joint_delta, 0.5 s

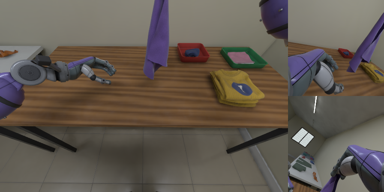R joints 101 38 -36 87 122 -56 -37, 560 -52 487, 19 76 -62, 15 60 79, 0, tips 8 54 121, 20 38 121, 1 58 130, -13 47 122. L joints 63 67 -41 114 100 -32 33, 499 132 214, -7 -83 -55, -99 13 -7, 44, tips 15 -18 124, 21 -76 125, 4 -77 125, -13 -77 121. Torso joints 412. Base. Head 0 52. Camera 169 0 506, 62 0 -78, 0 -100 0

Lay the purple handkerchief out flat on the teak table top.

R500500500500500500500501t514535476i498485490m504476486 L461451475511522626552499t500500500i499500500m500500500r500500500 B500500500 E500500
